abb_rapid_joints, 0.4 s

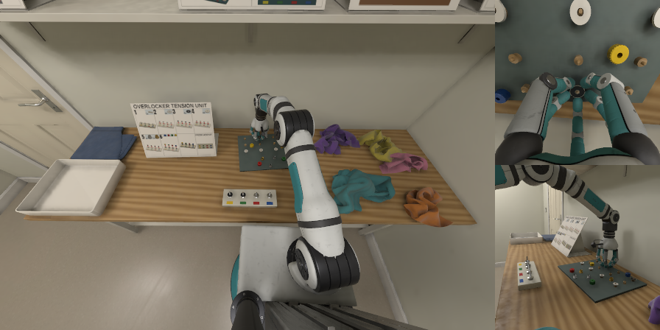R joints -12 63 56 0 61 -33, 751 151 26, 0 0 -100, 71 71 0, 25, tips 0 -21 146, 20 -7 146, 12 16 147, -12 17 146, -20 -7 146. Torso joints 668. Camera 15 191 782, 56 3 -83, 5 -100 0
MoveAbsJ [-12.2,62.9,56.0,0.1,60.9,-32.7], vmax, fine, tool0;
g_MoveTo 25.3;
Set_thumb [0.0,-20.6,146.3];
Set_index [20.0,-6.5,146.1];
Set_middle [11.8,16.4,146.6];
Set_ring [-12.2,17.3,146.2];
Set_little [-20.1,-6.5,146.1];
Set_torso [667.6];

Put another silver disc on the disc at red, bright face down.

MoveAbsJ [-12.2,62.4,56.0,0.1,61.3,-32.7], vmax, fine, tool0;
g_MoveTo 7.9;
Set_thumb [0.0,-17.9,145.2];
Set_index [16.6,-5.6,144.2];
Set_middle [9.1,12.6,144.5];
Set_ring [-10.1,13.9,144.2];
Set_little [-16.4,-5.5,144.2];
